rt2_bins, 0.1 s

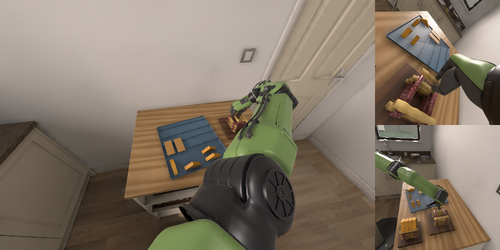R 228 -714 123, 19 -15 -97, 64 77 0, 4, tips 16 32 124, 16 58 126, 6 44 67, -10 41 59. Base. Head -52 46. Camera 99 -64 651, 43 -55 -72, -79 -61 0

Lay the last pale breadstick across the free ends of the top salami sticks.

0 128 128 128 128 128 128 255 128 128 128 128 128 128 128 128 128 128 128 128 128 128 128 128 128
